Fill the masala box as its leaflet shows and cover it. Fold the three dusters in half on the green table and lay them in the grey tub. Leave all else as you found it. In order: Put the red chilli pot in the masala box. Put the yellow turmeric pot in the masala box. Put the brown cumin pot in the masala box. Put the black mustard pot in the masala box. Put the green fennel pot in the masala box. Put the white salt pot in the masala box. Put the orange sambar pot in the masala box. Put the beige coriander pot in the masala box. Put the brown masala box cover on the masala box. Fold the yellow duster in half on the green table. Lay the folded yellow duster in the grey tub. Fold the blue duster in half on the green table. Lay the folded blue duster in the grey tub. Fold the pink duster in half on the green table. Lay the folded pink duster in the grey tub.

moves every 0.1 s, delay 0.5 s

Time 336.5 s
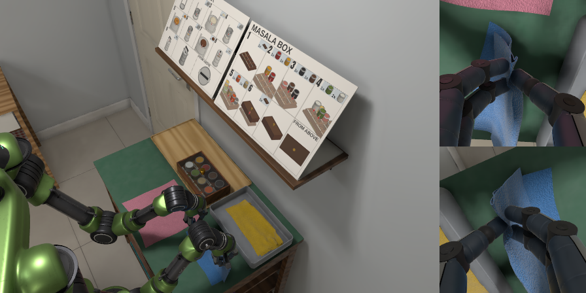C547 R505811398502600502405502469000t500486646i512501647m488501647e431811354 L478811438502600502581497558000t500506646i512488646m488493647e391804427

R502482501502500497500 L501482502
R501486501 L501486502501500498500
R500488501 L500489501
L500493501501500499500
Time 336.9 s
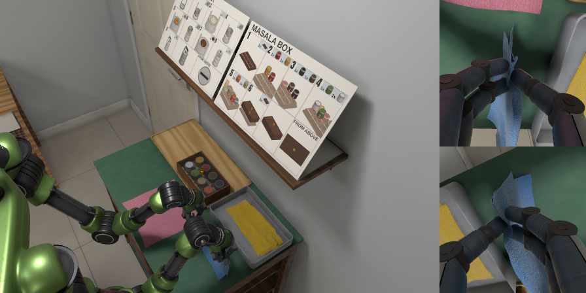C547 R504802398506600504405507470000t500486646i512501647m488501647e434810356 L478802438507600505581492558000t500506646i512488646m488493647e393802426

hold
L499498500
hold
hold
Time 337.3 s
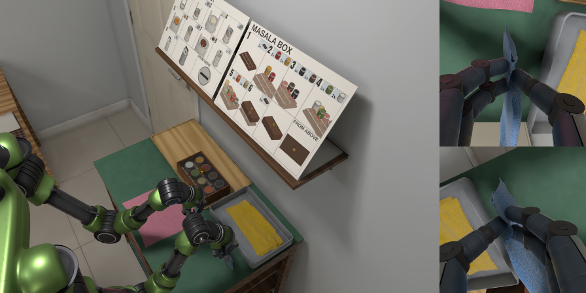C547 R505797398509599506405510471000t500486646i512501647m488501647e436808358 L479796439509599506581489558000t500506646i512488646m488493647e395801426

hold
hold
hold
hold
